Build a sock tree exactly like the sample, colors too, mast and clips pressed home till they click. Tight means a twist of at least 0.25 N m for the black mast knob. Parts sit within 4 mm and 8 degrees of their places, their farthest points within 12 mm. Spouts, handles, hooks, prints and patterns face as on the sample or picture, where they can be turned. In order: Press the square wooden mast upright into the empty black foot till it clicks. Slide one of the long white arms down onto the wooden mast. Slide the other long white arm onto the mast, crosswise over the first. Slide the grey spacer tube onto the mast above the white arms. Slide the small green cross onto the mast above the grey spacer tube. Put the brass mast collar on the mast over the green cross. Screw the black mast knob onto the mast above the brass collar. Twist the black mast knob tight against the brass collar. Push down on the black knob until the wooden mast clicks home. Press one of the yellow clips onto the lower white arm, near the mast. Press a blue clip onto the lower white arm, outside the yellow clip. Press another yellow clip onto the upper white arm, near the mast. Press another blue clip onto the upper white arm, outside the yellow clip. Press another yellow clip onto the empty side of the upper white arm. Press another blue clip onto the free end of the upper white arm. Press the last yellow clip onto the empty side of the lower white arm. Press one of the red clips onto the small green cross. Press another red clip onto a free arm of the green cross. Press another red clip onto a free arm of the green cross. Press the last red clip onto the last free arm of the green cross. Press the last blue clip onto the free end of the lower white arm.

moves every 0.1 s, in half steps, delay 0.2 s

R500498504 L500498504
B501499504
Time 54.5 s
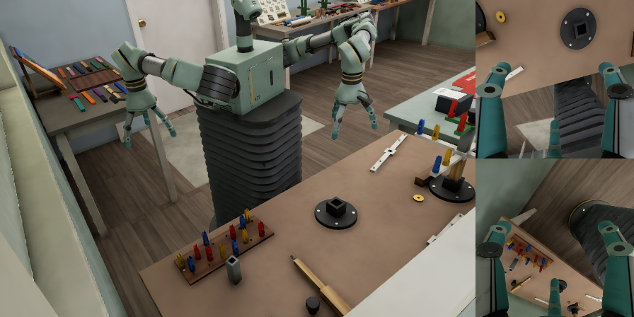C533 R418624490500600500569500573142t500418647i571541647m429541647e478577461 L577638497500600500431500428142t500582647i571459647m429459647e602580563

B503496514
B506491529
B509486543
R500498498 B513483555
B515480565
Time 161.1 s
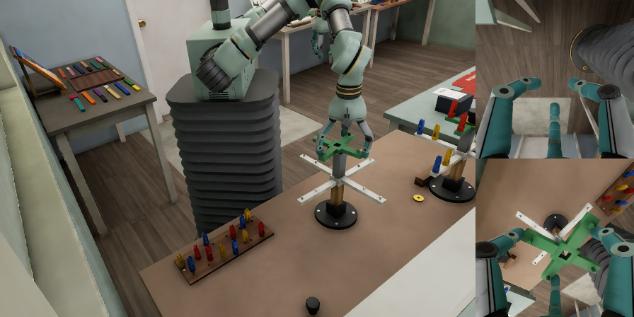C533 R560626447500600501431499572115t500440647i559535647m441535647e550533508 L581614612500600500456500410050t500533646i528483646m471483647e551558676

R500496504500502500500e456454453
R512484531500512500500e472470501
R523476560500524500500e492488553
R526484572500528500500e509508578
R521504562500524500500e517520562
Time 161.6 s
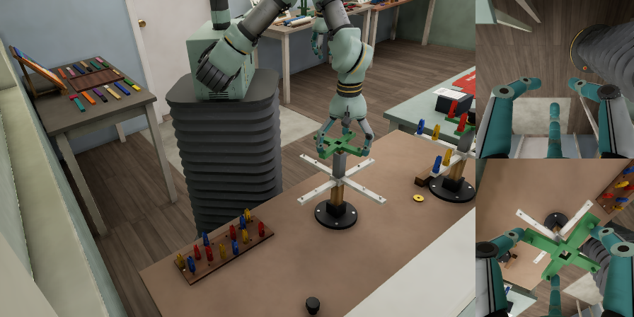C533 R561625450500600501434499575115t500440647i559535647m441535647e540521498 L581614612500600500456500410050t500533646i528483646m471483647e551558676

R512522537e519524530
R504528516e519522508
R498520500e514514496
Re508508497
hold
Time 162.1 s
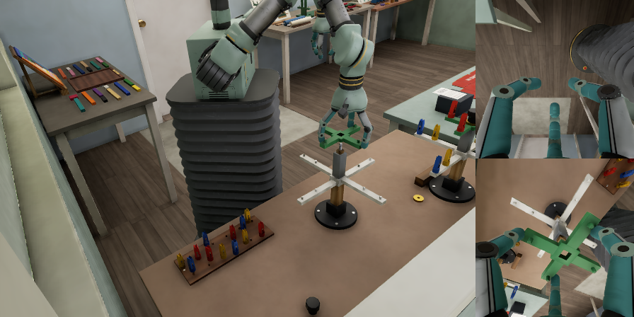C533 R565627460500600501444499583115t500440647i559535647m441535647e542523510 L581614613500600500456500410050t500533646i528483646m471483647e551558676

R496498500
hold
hold
hold
R497500494
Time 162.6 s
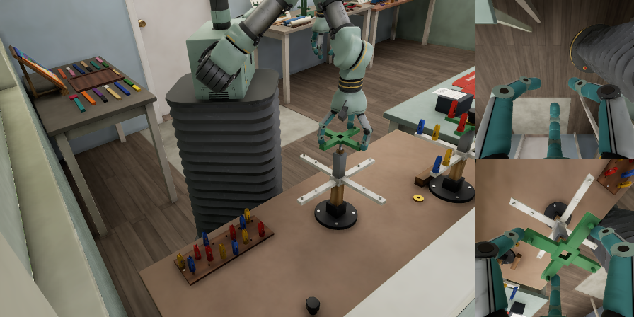C533 R565627460500600501444499583115t500440647i559535647m441535647e542524510 L581614613500600500456500410050t500533646i528483646m471483647e551558676

R495502492
hold
hold
hold
hold
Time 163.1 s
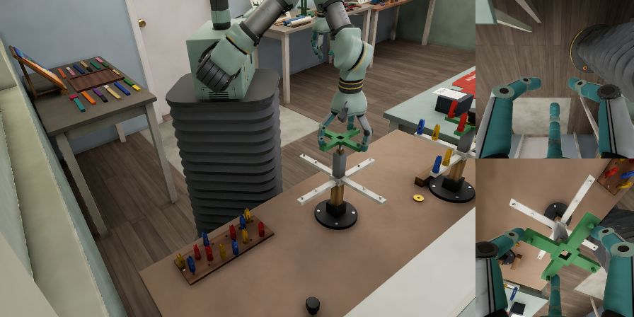C533 R565628460500600501444499583115t500440647i559535647m441535647e543524509 L581614613500600500456500410050t500533646i528483646m471483647e551558676

hold
R498498498
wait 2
R498500500
R500500500500502500500
R502502500
R502502500
R500502500
R498504500
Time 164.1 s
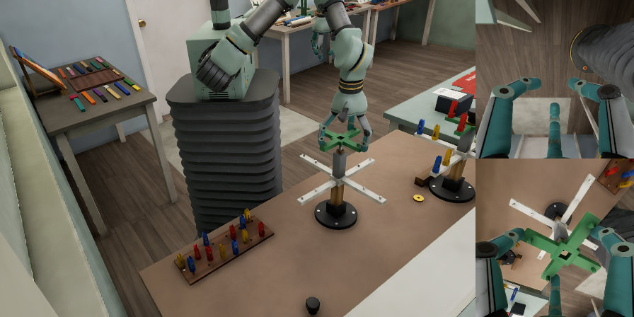C533 R565628460500600501444499583115t500440647i559535647m441535647e543525509 L581614613500600500456500410050t500533646i528483646m471483647e551558676

R498510498
R498518498
R498524498
R496524498
R496518498
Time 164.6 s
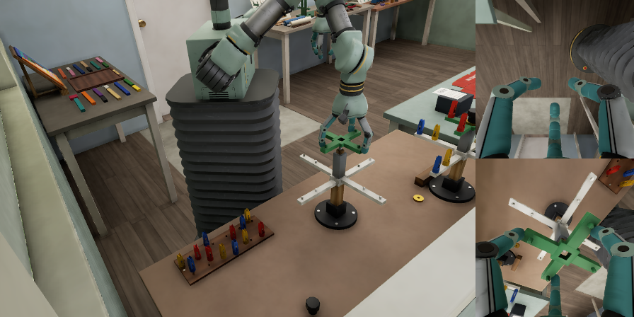C533 R566630460500600501444499583115t500440647i559535647m441535647e544526509 L581614613500600500456500410050t500533646i528483646m471483647e551558676

hold
hold
hold
hold
hold
hold
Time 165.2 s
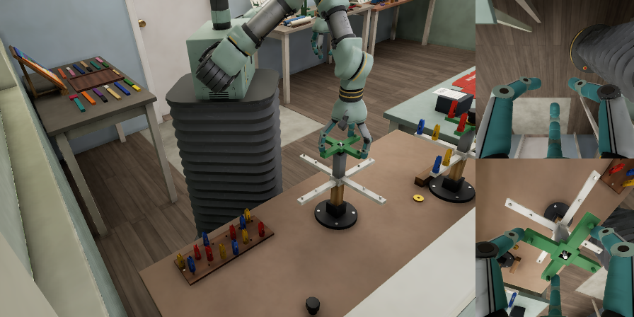C533 R566634460500600501444499583115t500440647i559535647m441535647e546528508 L581614613500600500456500410050t500533646i528483646m471483647e551558676

hold
R498502498
R498506498
R498510498
R498510498
R498512498
R498512498
R498512498
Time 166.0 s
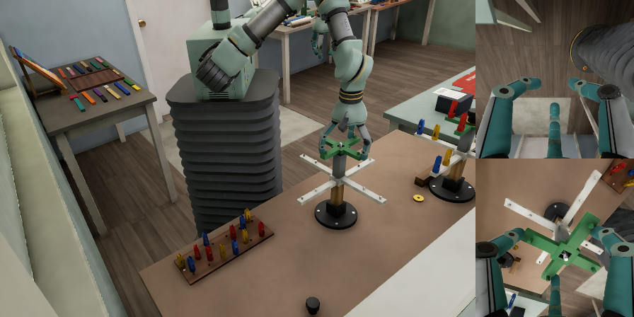C533 R566636460500600501444499583115t500440647i559535647m441535647e546528507 L581614613500600500456500410050t500533646i528483646m471483647e551558676

R498510498
hold
R498502496
hold
hold
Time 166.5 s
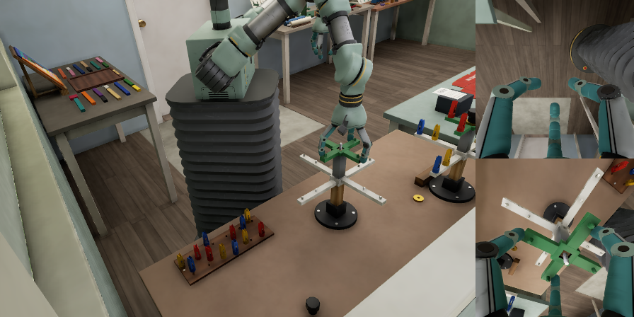C533 R566638460500600501444499583115t500440647i559535647m441536647e547530506 L581614613500600500456500410050t500533646i528483646m471483647e552558676

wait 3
Rt500501500i500499500m500499500
Rt500499500i500499500m500499500
Rt500499500i502500500m499501500
Rt500498500i503500500m498501500
Rt500497500i504501500m496501500
Rt500492500i505501500m495501500
